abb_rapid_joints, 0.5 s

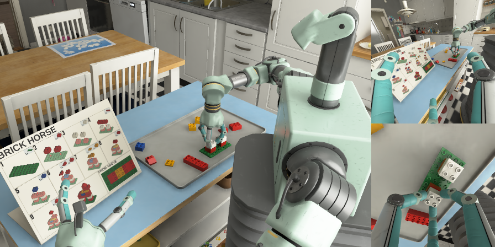R joints 12 76 -25 129 -143 108 44, 307 -396 875, -2 0 -100, -82 57 1, 31, tips 0 -22 145, 22 12 145, -21 11 146. L joints 33 39 2 93 -96 109 -155, 487 232 1116, 11 -98 -14, -91 -16 39, 142, tips 0 82 147, 71 -41 147, -71 -41 147. Torso joints 398. Base. Camera 203 729 1676, 15 -83 -54, -98 -19 1
T_ROB_R: MoveAbsJ [11.8,76.0,-25.4,128.9,-142.8,108.0,43.7], vmax, fine, tool0;
T_ROB_R: g_MoveTo 30.8;
T_ROB_R: Set_thumb [0.0,-21.9,144.8];
T_ROB_R: Set_index [21.5,11.8,145.5];
T_ROB_R: Set_middle [-20.9,11.4,145.7];
T_ROB_L: MoveAbsJ [33.2,38.8,2.4,93.0,-96.4,108.7,-154.6], vmax, fine, tool0;
T_ROB_L: g_MoveTo 142.1;
T_ROB_L: Set_thumb [0.0,82.0,146.6];
T_ROB_L: Set_index [71.1,-41.0,146.5];
T_ROB_L: Set_middle [-71.1,-41.0,146.5];
Set_torso [398.2];
Set_base [0.0,0.0,0.0];

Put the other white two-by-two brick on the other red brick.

T_ROB_R: MoveAbsJ [11.8,76.1,-25.5,128.8,-142.8,108.0,43.6], vmax, fine, tool0;
T_ROB_R: g_MoveTo 15.7;
T_ROB_R: Set_thumb [0.0,-15.5,142.4];
T_ROB_R: Set_index [7.4,7.5,140.2];
T_ROB_R: Set_middle [-6.7,7.2,140.4];
T_ROB_L: MoveAbsJ [33.2,38.8,2.4,93.2,-96.4,108.7,-154.6], vmax, fine, tool0;
Set_base [-0.1,-0.1,0.0];
